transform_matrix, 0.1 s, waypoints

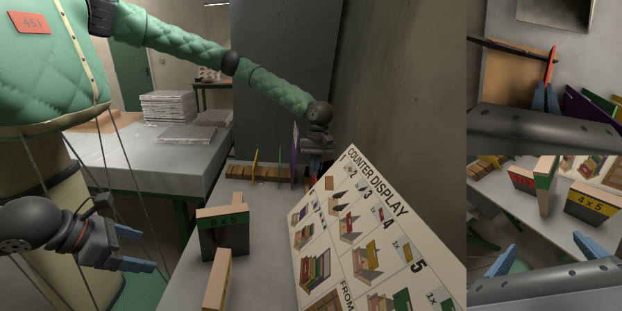R 415 -206 107, 54 45 -71, 72 -68 12, 110. L 832 225 88, 0 -23 -97, -100 -1 0, 3. Base. Camera 696 -493 500, -20 88 -44, 98 20 -4
right matrix: 0.431 0.720 0.544 0.415 0.574 -0.684 0.451 -0.206 0.696 0.118 -0.708 0.107; gripper: 0.110
left matrix: 0.005 -1.000 0.002 0.832 -0.972 -0.005 -0.233 0.225 0.233 -0.001 -0.972 0.088; gripper: 0.003
base: 0.000 0.000 0.000

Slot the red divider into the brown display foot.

right matrix: 0.432 0.720 0.543 0.415 0.572 -0.684 0.452 -0.206 0.697 0.116 -0.708 0.107
left matrix: 0.009 -1.000 0.004 0.830 -0.970 -0.010 -0.244 0.226 0.244 -0.002 -0.970 0.082; gripper: 0.000
